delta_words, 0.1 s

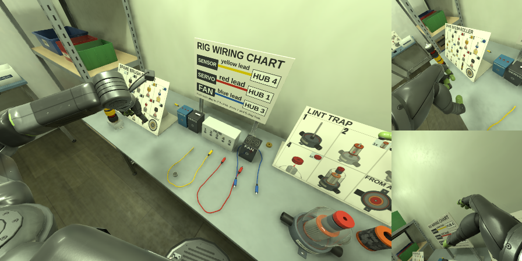R 409 192 231, -71 0 70, 64 -39 66, 96, tips 15 -12 123, 21 106 124, 4 106 125, -13 107 122, -28 104 102. L -207 375 444, 22 96 16, 59 0 -81, 26, tips 16 -18 106, 16 -76 108, 6 -43 74, -10 -40 66, -21 -39 60. Base. Head 17 46. Camera 630, 0 72 70, 100 0 0

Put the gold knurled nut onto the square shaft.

R right 0t500500500 L right 1 tipaway 0 close 1t500500500i500500500m499500500r500500500l500500500 B498498463
